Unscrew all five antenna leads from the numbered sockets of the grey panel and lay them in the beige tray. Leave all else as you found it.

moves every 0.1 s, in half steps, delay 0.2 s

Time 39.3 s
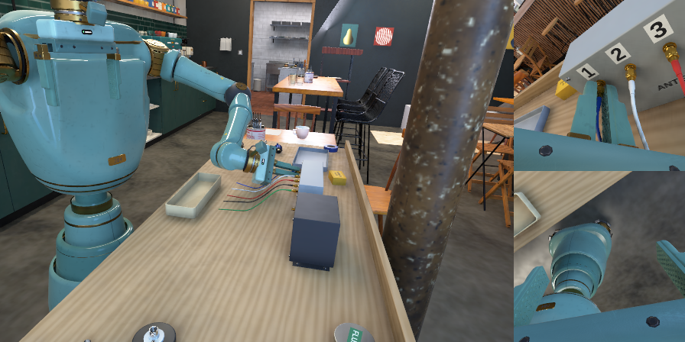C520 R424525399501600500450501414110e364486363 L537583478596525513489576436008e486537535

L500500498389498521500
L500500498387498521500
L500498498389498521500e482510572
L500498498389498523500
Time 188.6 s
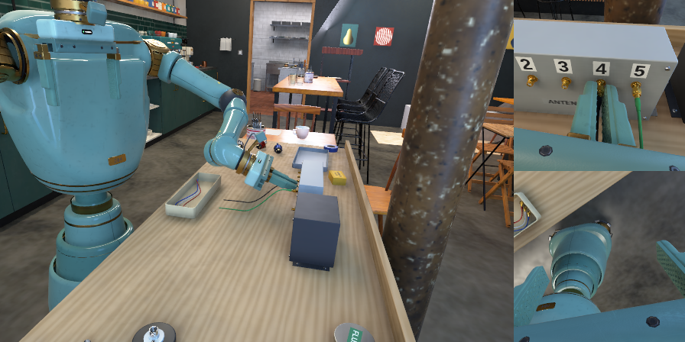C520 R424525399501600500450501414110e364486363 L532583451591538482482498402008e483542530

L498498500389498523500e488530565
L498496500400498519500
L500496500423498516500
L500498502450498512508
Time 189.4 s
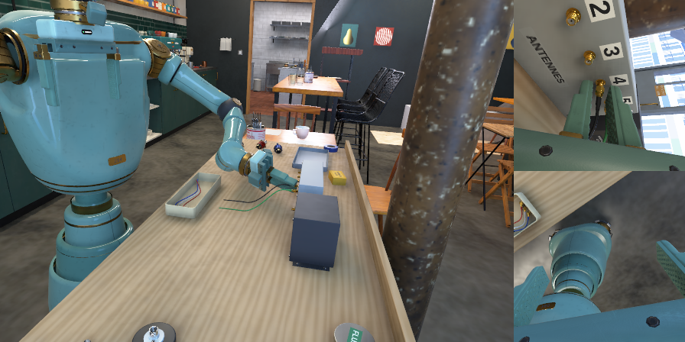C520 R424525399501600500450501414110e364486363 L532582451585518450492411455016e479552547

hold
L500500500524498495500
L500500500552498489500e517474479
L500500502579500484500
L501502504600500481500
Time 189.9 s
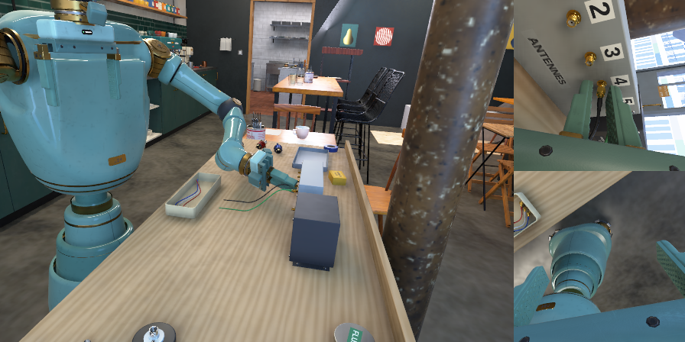C520 R424525399501600500450501414110e364486363 L532583451586520452491415449016e479552546

L499502504611500479500e515466432
L500502502613498479500
L500498502613498479500
L499498504613498479500
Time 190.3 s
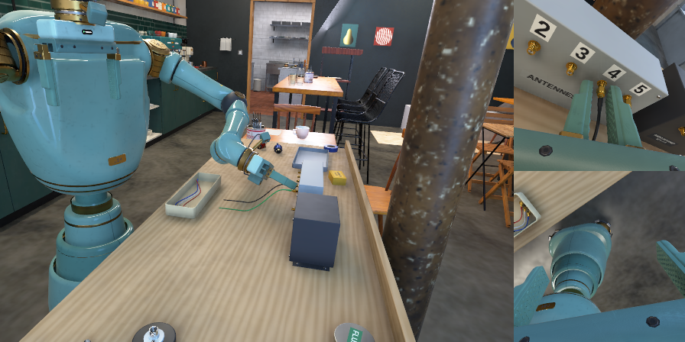C520 R424525399501600500450501414110e364486363 L532583451589536472483468407016e483544536

L499496504613498479500
L499496504609498480500e473496418
L498496502590498482500
L498496502564500487495
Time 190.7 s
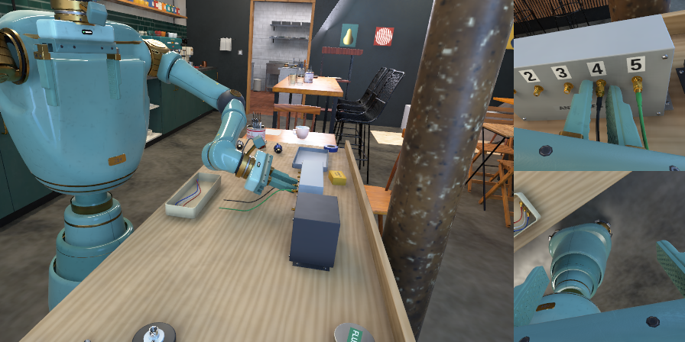C520 R424525399501600500450501414110e364486363 L532583452594533503485551415016e481542518

L498500502532500493500
L500498502511500498497
hold
L500498500496500501497
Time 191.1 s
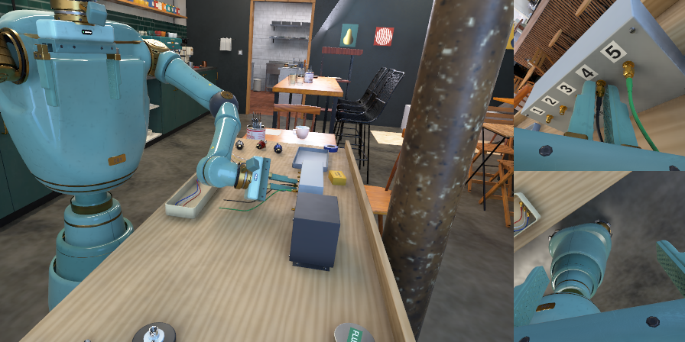C520 R424525399501600500450501414110e364485363 L532583452597519517492587451008e476542508

L500500500475500503500
L500500500451500508500
L500502500423500516500
L500502500400500519500e530494570
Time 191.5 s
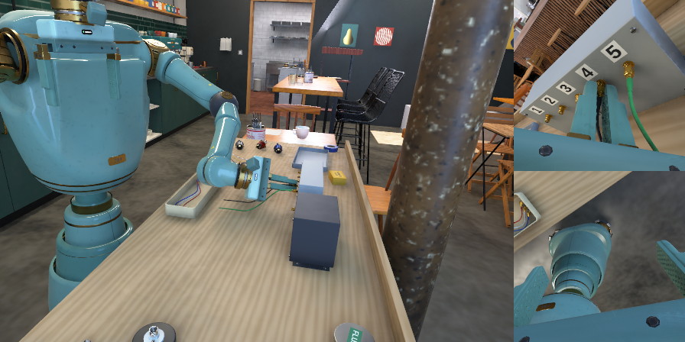C520 R424525399501600500450501414110e364485363 L532583452596523514490580441008e478542511

L500502498389498521500
L498502498387498521500
L500500498389498521500
L500500498387500523500
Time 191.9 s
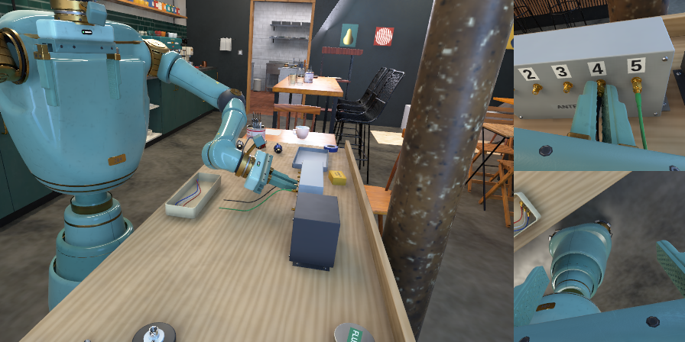C520 R423525399501600500450501414110e364486363 L532583452593537494483528405008e482541523

L500498498389498523500e493524570
L500498500391498522500
L500496500412498518500
L500496500437498515508
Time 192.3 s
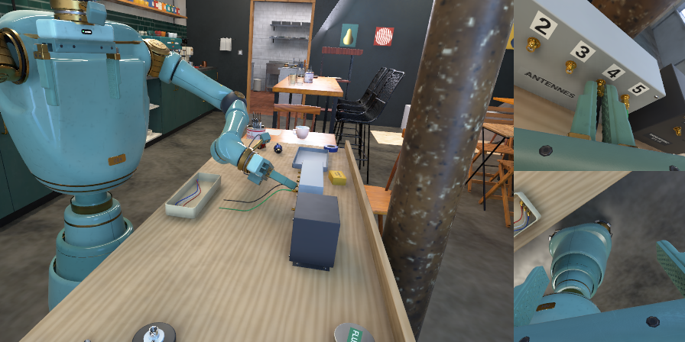C520 R423525400501600500450501414110e364486363 L532583451587532463485446417008e482546540

L500498500465498509500
hold
hold
L500500502504500499500
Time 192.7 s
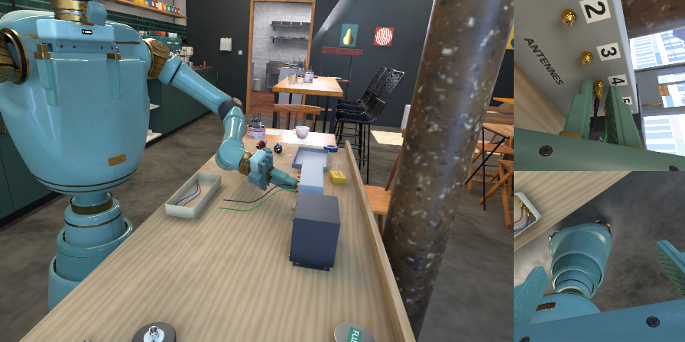C520 R424525399501600500450501414110e364486363 L532582451585518451492412453016e479552546

L500500502524500495500
L500500502549500490500e516474481
L500500500579498484500
L500502502600498481500
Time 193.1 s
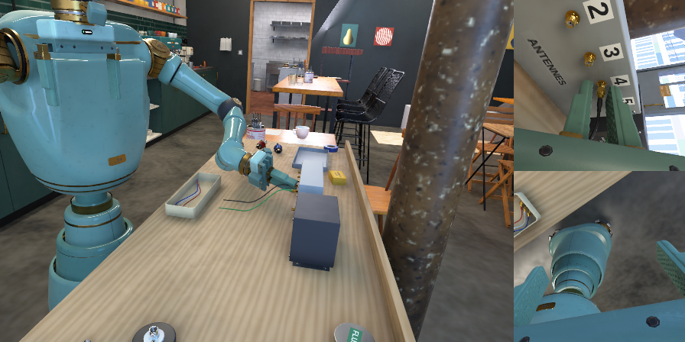C520 R424525399501600500450501414110e364486363 L532583451585520452491415448016e479551546

L499502504609500480500e514466434
L499500504613500479500
L499498504613498479500
L499500504613498479500
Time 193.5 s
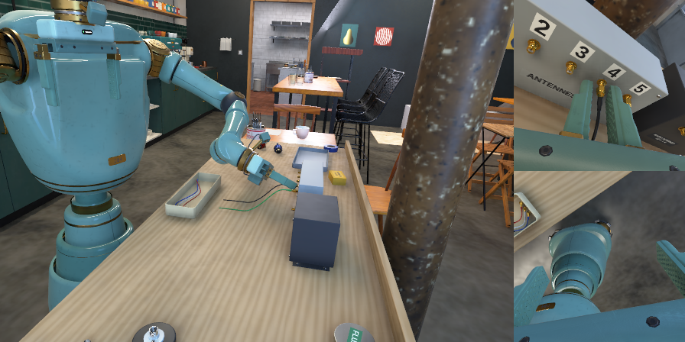C520 R424525399501600500450501414110e364485363 L532583451589536472484468407016e483544536

L500498502613498477500e480492412
L498496502611498479500
L498494502590498482500
L498496502564498489495
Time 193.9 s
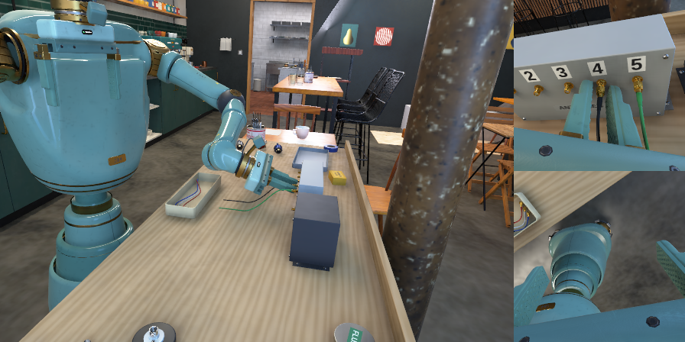C520 R424525399501600500450501414110e364486363 L532583452594533503485551415016e481541518

L499498504532500495500
L500500502511500498497
hold
L498498500498500500497
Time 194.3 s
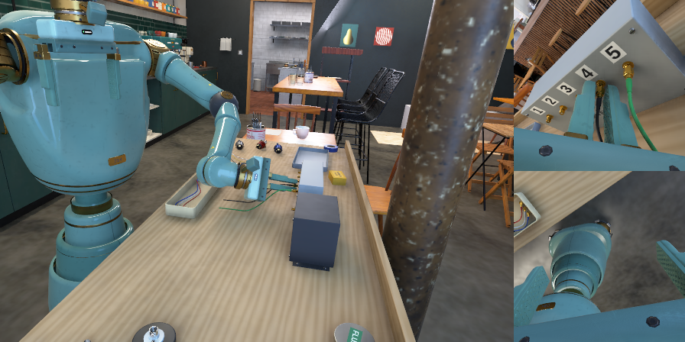C520 R424525399501600500450501414110e364486363 L532583452597520517491586450011e477542508

L498498500498500500500
L500498500496500501500
L500500500477500503500
L500500500451500508500
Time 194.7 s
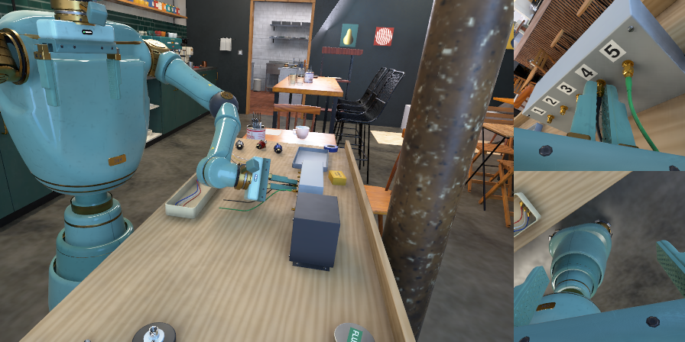C520 R424525399501600500450501414110e364486363 L532583452597519517491587451008e476542508

L500502500423500514500
L500502500400500519500e528494569
L500502500389500521500
L500502498387500521500
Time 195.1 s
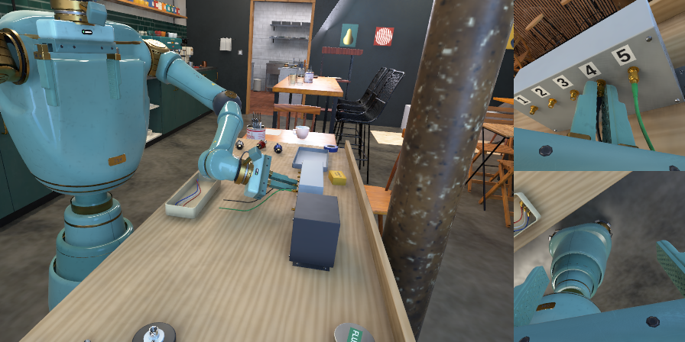C520 R424525399501600500450501414110e364486363 L532583452595529509487564425008e479542515

L500500498389498521500
L500498498389498523500e502518576
L500498498387498523500
L500498500391498522500
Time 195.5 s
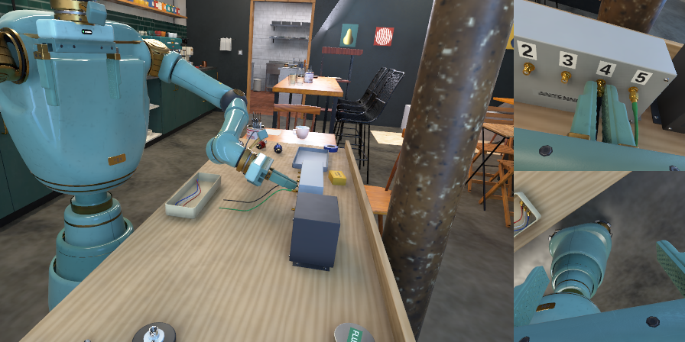C520 R423525400501600500450501414110e364486363 L532583451590537478482486403008e483543532

L500496500412498518500
L500498500438498513508e483524521
L500498502466498507500
L500498502489498504500
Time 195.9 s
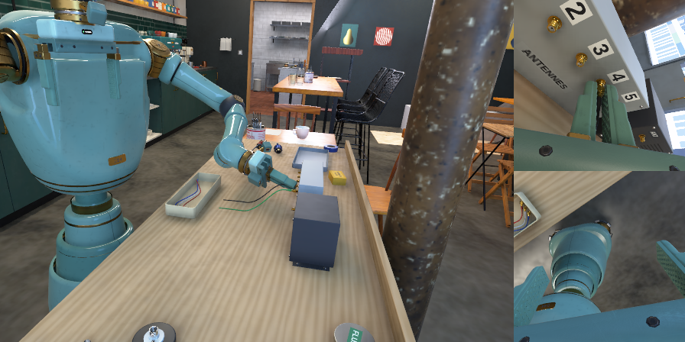C520 R424525400501600500450501414110e364486363 L532583451585522453489420441008e480550545

hold
L500500500506500499500
L500502500524500495500
L500502500547498490500
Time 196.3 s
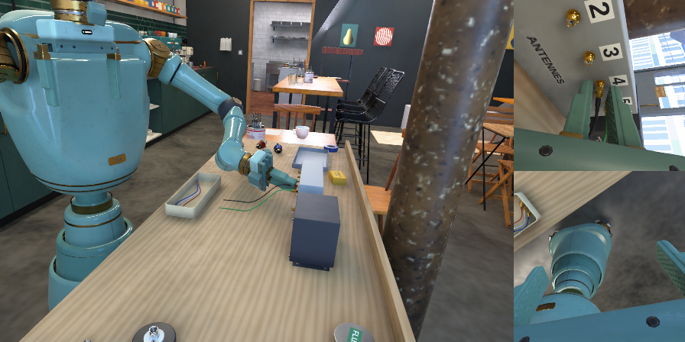C520 R424525399501600500450501414110e364485363 L532582451585518451492412454016e479551546

L500500502577498486500
L499502504602500481500e522460447
L499502504611500479500
L501500504613498479500
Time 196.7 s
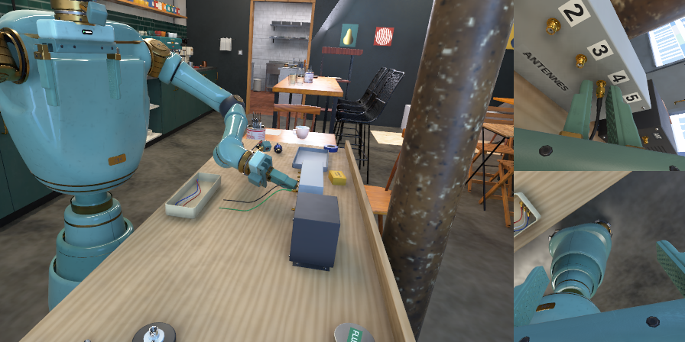C520 R424525399501600500450501414110e364485363 L532583451587528459487433427016e481548542

L500498502615498480500
L500498502615498480500e488486412
L499498504613498479500
L499496504609498478500
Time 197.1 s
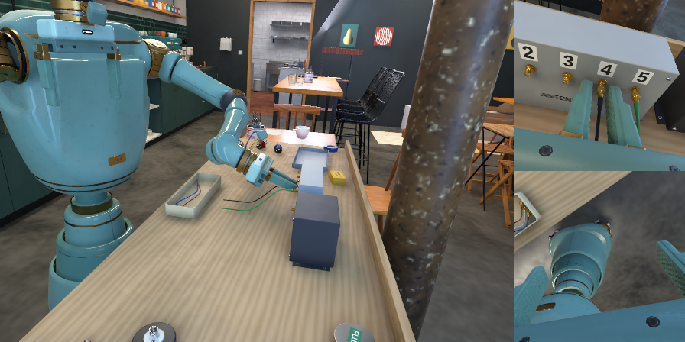C520 R424525399501600500450501414110e364486363 L532583452592537492483521404016e482541522

L498496502588498482500
L498496502562500489500
L498496502534500495500
hold
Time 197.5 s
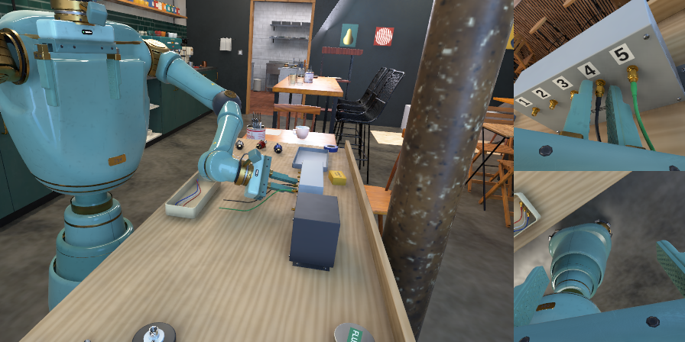C520 R424525399501600500450501414110e364486363 L532583452596524514490578438016e478542511

hold
L500500500498500500495
hold
L498500502500500500497
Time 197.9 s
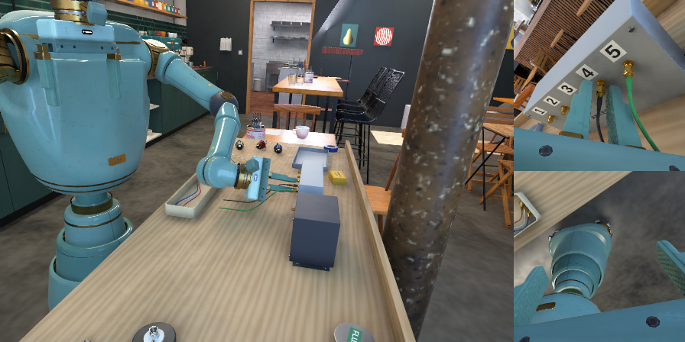C520 R424525399501600500450501414110e364486363 L532583452597519517491587451016e476542508

hold
L498498502500500500497
hold
L498498502496500501500
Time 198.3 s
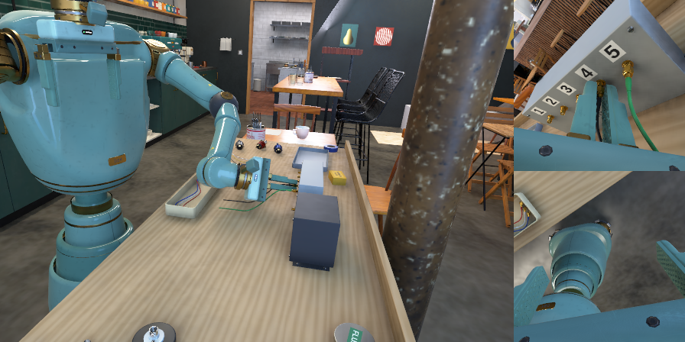C520 R424525399501600500450501414110e364486363 L532583452597519517491587451008e476542508

L498500500477500503500
L498500500451500508500e515492526
L498502500423500514500
L498502500400500519500
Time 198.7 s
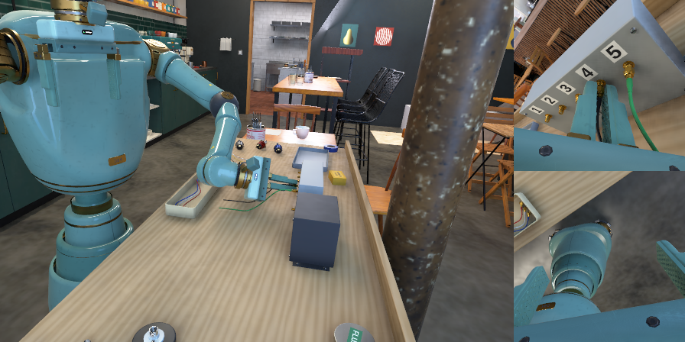C520 R424525399501600500450501414110e364486363 L532583452596523515490580441008e478542511

L498502500387500521500
L498502500387500523500
L498500498389498523500e511510580
L498500498387498523500
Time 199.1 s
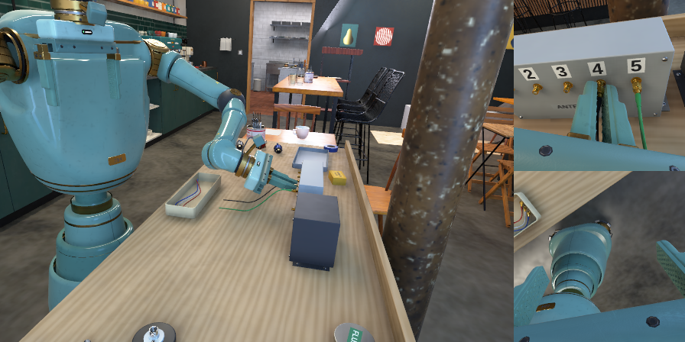C520 R424525399501600500450501414110e364485363 L532583451592537490483517403008e483542528

L498500498387498523500
L498498498393498522500
L498498500414498518500e481532539
L498498500437498515508
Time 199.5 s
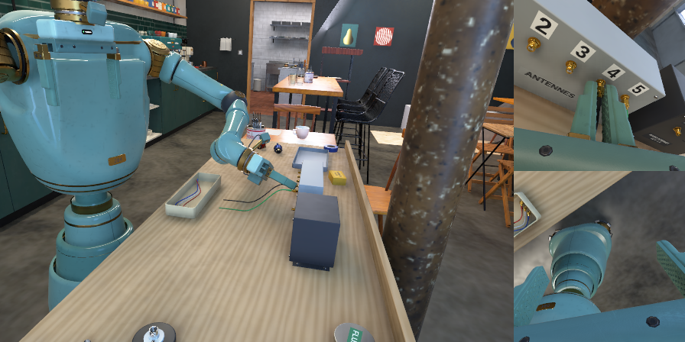C520 R423525400501600500450501414110e364486363 L532583451588531463485445418008e483546540

L500498500465500509500
L500500502
L500500502498498500500
L498500500504498499500
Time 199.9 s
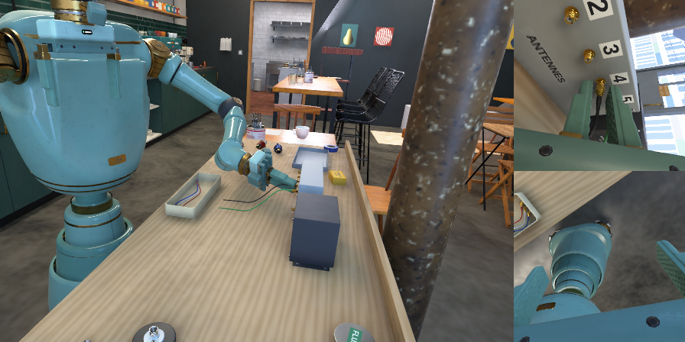C520 R424525399501600500450501414110e364486363 L532582450585518451492412453016e479551546

L500500500524500495500
L500500502547500492500
L500500502577500486500e522464466
L499502504600500481500
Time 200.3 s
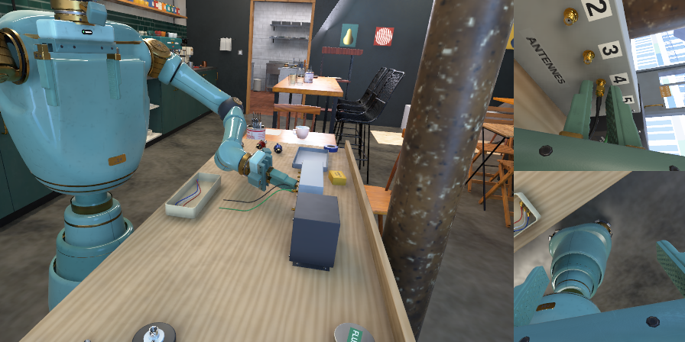C520 R424525399501600500450501414110e364486363 L532583451586520452491415448016e480551545

L502500502613498479500
L501500504613498479500
L500498502613498479500e496480415
L499498504613498479500
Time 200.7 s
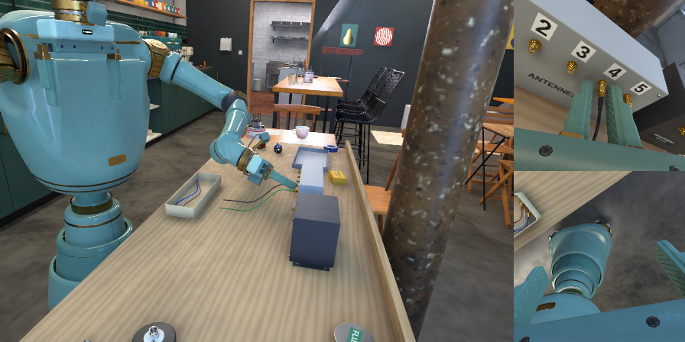C520 R424525399501600500450501414110e364486363 L532583451589536472484468407016e483544536

L499496504613498477500
L498496502611498479500
L498496502590498482500
L498496502564500487495
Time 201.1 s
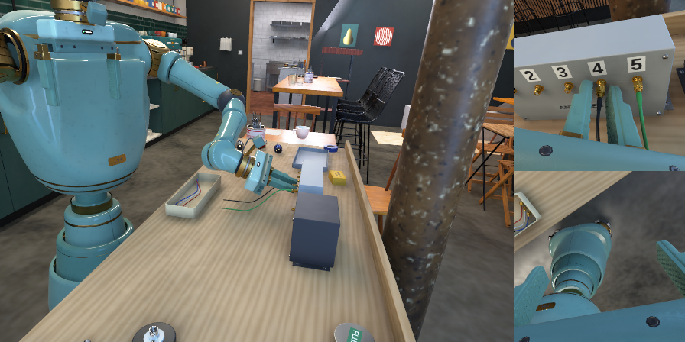C520 R424525399501600500450501414110e364486363 L532583452594533503485551415016e481541518

L498498502534500493500
L498498502511500498497
hold
L500498500496500501497
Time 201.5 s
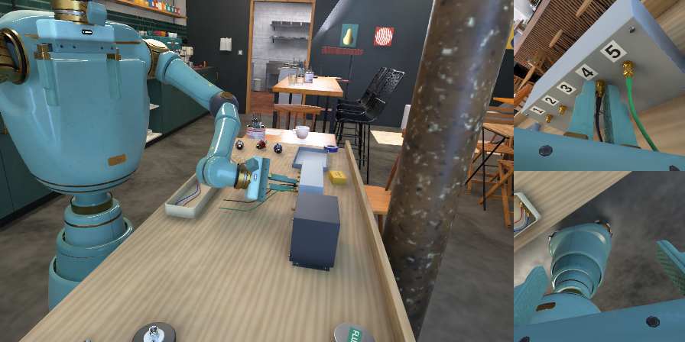C520 R424525399501600500450501414110e364486363 L532583452597519517492586450011e476542508

L500500500474500505500e510492510
L500500500449500509500
L500502500419500515500
L500502500393500520500
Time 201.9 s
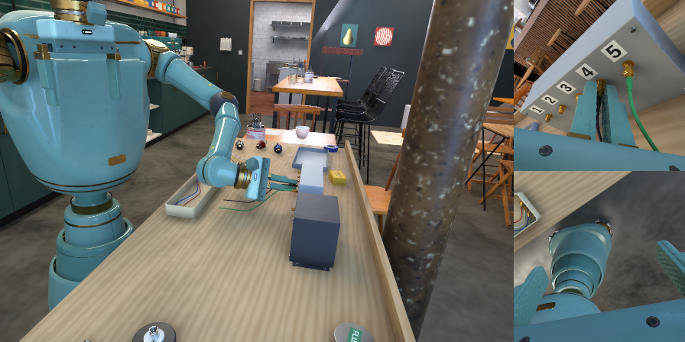C520 R424525399501600500450501414110e364486363 L532583452596521515490583445008e477542509

L500502498385500522500
L500502498382498524500e516506585
L500500498380498523500
L500500498382498524500
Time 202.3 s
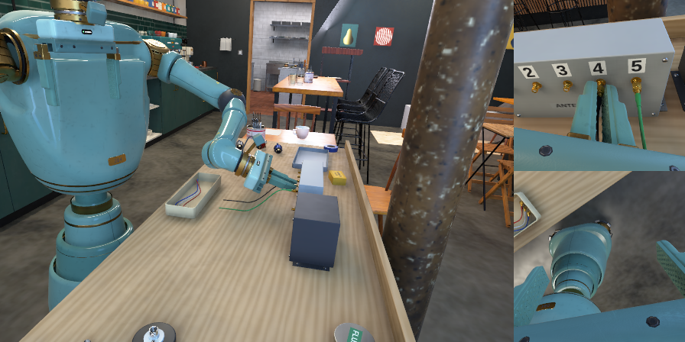C520 R423525400501600500450501414110e364486363 L532583452593537493483525405008e483542524

L500498498384498524500e487532569
L500498498389498523500
L500498500406498519500
L500498500433498514500e482532519
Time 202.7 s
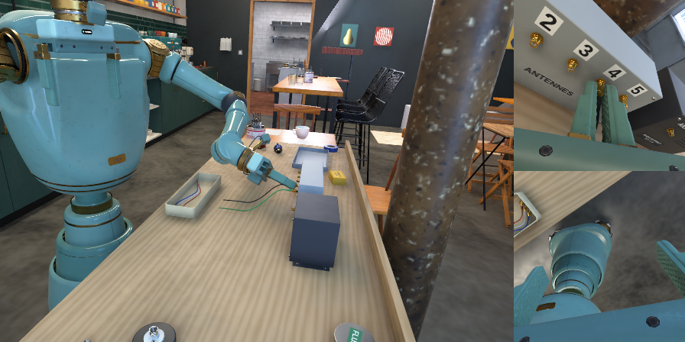C520 R423525400501600500450501414110e364486363 L532583451587530461486439422008e482546541

L500498500461498510500
L498498500483498504500
L496498501494498501500
L494500501
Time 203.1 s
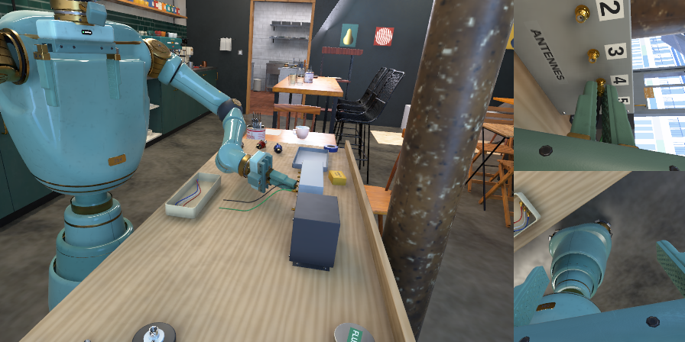C520 R424525399501600500450501414110e364486363 L532582451585514449493407464008e478553547

hold
L498500502
hold
hold
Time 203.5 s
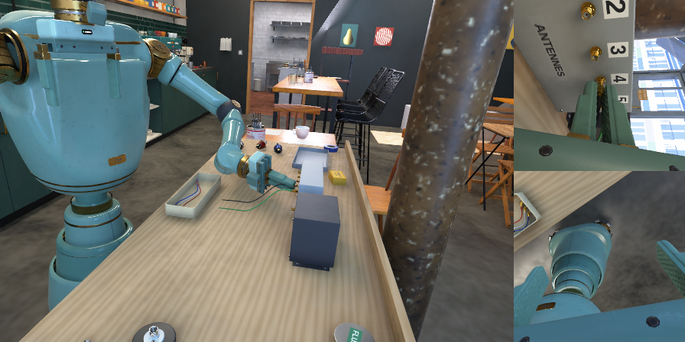C520 R424525399501600500450501414110e364486363 L531582451585513449494406466008e478554547

L496498501
L491498502
L485492503506500501500
L479486504518500500500
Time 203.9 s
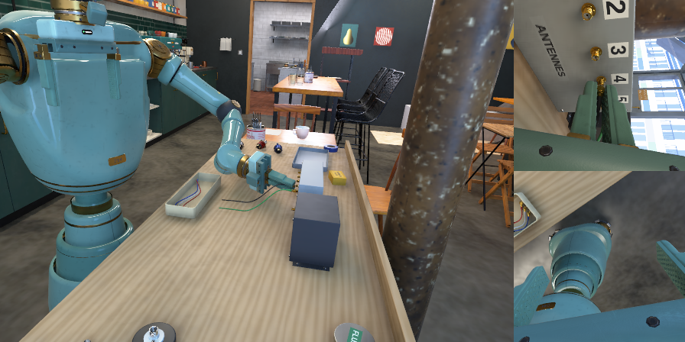C520 R424525399501600500450501414110e364486363 L531582451585513449494406466008e478554547

L481474504543502499500
L487464505565504502500
L487452505572508505500e536432483
L480444506576514508500e537422479
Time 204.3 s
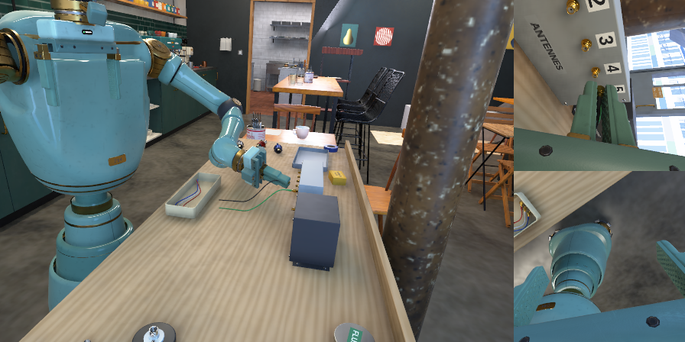C520 R424525399501600500450501414110e364486363 L527579452585521451494413452008e479551548

L474438509573522514500
L469438510570532517500
L461448508564540516500
L451458510559550513500
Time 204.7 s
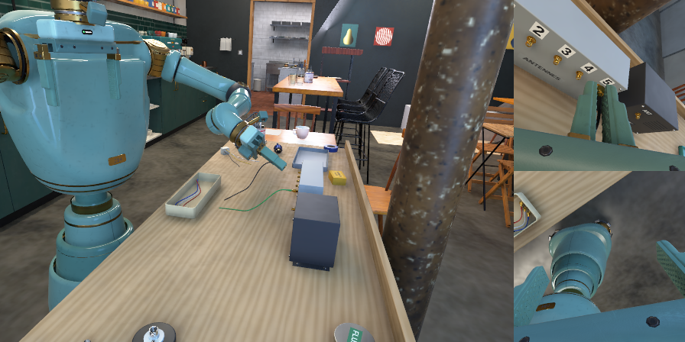C520 R424525399501600500450501414110e364486363 L523568453578550462491449414008e487536545

L439472509549558511500
L431478508543564507500
L423484504536568504500
L418488501530572502500
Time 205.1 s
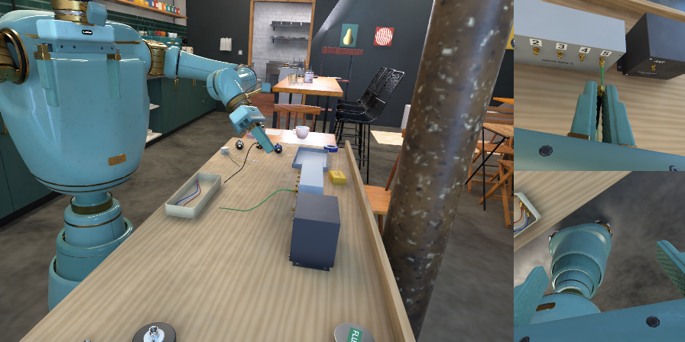C520 R424525399501600500450501414110e364486363 L512559454559572464461486409008e490521546

L409492495522574503500
L400496489513574505500
L398500478509570508500
L402504471507566508500
